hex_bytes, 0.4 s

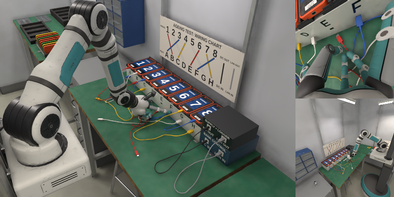R 2 825 1086, 51 72 47, -46 69 -55, 11, tips 0 -14 147, 113 -37 129, 8 10 146, -8 10 147, -113 -37 129. Base. Camera 861, -1 57 82, 100 1 0

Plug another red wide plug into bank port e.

7F27DA808800800800D518007AA8018008008008318548007CB84B7FF800800800800800800
